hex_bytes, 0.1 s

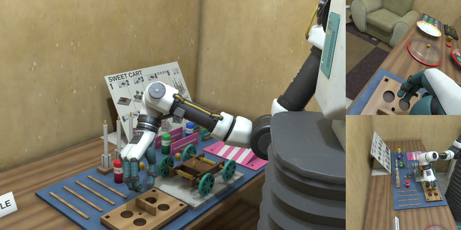R -55 501 845, 20 97 -17, -65 1 -76, 30, tips 15 24 125, 23 70 125, 6 69 126, -10 40 66, -21 39 60. Base. Camera 617, 1 34 94, 100 -3 0

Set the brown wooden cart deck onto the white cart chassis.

7EC800842800800800AFB800800800800800800800800800800800800800800800800800800
